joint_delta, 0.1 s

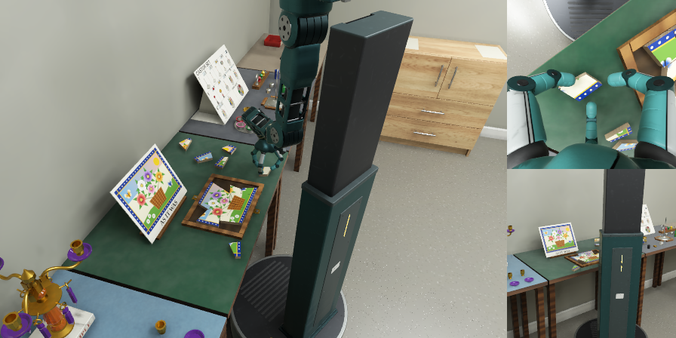R joints 18 -1 82 -31 -98 -80, 290 -104 31, -10 18 -98, 53 84 10, 55, tips 0 -36 141, 31 18 141, -31 18 141. Torso joints 797. Base. Camera -512 751 952, 56 -55 -62, -69 -72 2

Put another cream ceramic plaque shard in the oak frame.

R500509460502527517501t500500499i500500500m500501500 B500500500
